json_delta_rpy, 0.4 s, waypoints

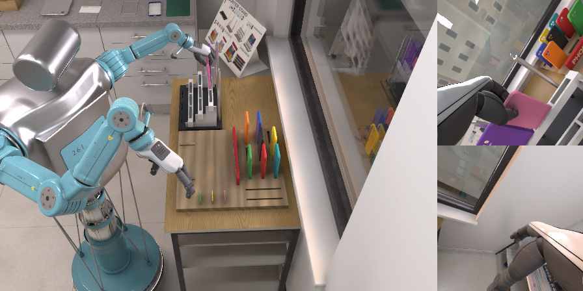R 538 -73 606, 0 0 -100, 100 0 0, 96, tips 15 -12 123, 21 106 124, 4 106 125. L 97 735 282, 2 28 -96, -88 -44 -15, 1, tips 16 -42 123, 21 -59 123, 4 -57 123. Base. Camera 989 -552 1466, -36 56 -75, 84 54 0

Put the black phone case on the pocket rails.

{"right": {"position": {"x": 0.0, "y": 0.1, "z": 0.1}}, "left": {"position": {"x": 0.2, "y": -0.1, "z": -0.7}, "grip": 0.09, "thumb": {"thumb_x": -1.2, "thumb_y": 4.7, "thumb_z": 2.4}, "index": {"index_x": -0.8, "index_y": -4.2, "index_z": 0.0}, "middle": {"middle_x": 0.7, "middle_y": -4.5, "middle_z": 0.0}}, "base": {"forward": -0.1, "left": 0.1, "turn_left": 0.0}}
